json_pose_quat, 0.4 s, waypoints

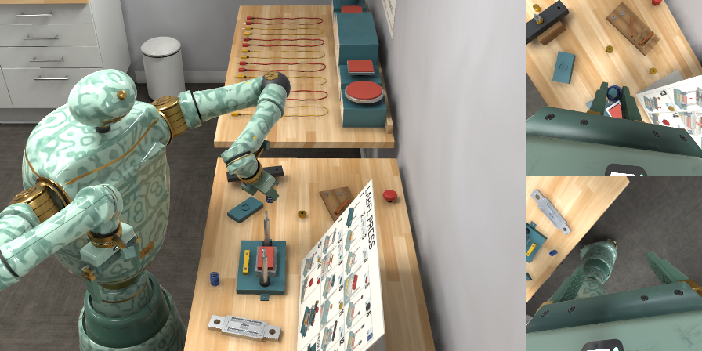R 360 -278 1144, 0 0 -100, 0 -100 0, 110. L 391 279 1007, 12 50 -86, 98 -22 0, 24. Base. Camera 1171 -887 2147, -45 65 -61, 84 55 -3
{"right": {"position": [0.360, -0.278, 1.144], "rotation": [0.000, 1.000, 0.000, 0.000], "gripper": 0.110}, "left": {"position": [0.391, 0.279, 1.007], "rotation": [0.166, -0.751, -0.603, -0.211], "gripper": 0.024}, "base": [0.000, 0.000, 0.000]}

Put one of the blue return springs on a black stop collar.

{"right": {"position": [0.359, -0.278, 1.143]}, "left": {"position": [0.390, 0.256, 0.991], "rotation": [0.158, -0.762, -0.593, -0.206], "gripper": 0.000}}
